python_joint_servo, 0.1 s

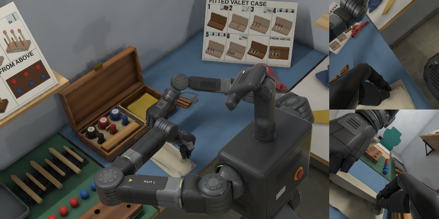R joints 66 28 -58 83 104 -63 -52, 511 -4 70, -1 34 -94, 0 94 34, 0, tips 19 39 127, 25 51 126, 6 48 126, -10 41 64, -22 39 58. L joints 88 33 -91 118 84 -57 -5, 354 0 49, 1 9 -100, 0 100 9, 0, tips 14 -40 125, 23 -47 125, 6 -49 126, -10 -43 56, -22 -42 51. Torso joints 230. Base. Camera -484 926 1496, 51 -51 -69, -73 -68 -5
right.servo_j([1.148, 0.495, -1.015, 1.451, 1.820, -1.095, -0.913])
right.gripper.move(0.000)
right.move_thumb(0.019, 0.039, 0.127)
right.move_index(0.025, 0.051, 0.126)
right.move_middle(0.006, 0.048, 0.126)
right.move_ring(-0.010, 0.041, 0.064)
right.move_little(-0.022, 0.039, 0.058)
left.servo_j([1.532, 0.579, -1.593, 2.064, 1.463, -0.987, -0.093])
left.gripper.move(0.000)
left.move_thumb(0.014, -0.040, 0.125)
left.move_index(0.023, -0.047, 0.125)
left.move_middle(0.006, -0.049, 0.126)
left.move_ring(-0.010, -0.043, 0.056)
left.move_little(-0.022, -0.042, 0.051)
torso.move(0.230)
base.move(0.000, 0.000, 0.000)

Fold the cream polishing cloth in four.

right.servo_j([1.142, 0.527, -1.028, 1.521, 1.810, -1.065, -0.874])
right.move_thumb(0.018, 0.072, 0.113)
right.move_index(0.019, 0.036, 0.119)
right.move_middle(0.004, 0.035, 0.118)
right.move_ring(-0.010, 0.041, 0.061)
right.move_little(-0.021, 0.040, 0.056)
left.servo_j([1.534, 0.586, -1.592, 2.077, 1.469, -0.989, -0.088])
left.move_thumb(0.019, -0.072, 0.109)
left.move_index(0.019, -0.033, 0.118)
left.move_middle(0.004, -0.033, 0.116)
left.move_ring(-0.011, -0.043, 0.056)
left.move_little(-0.021, -0.042, 0.051)
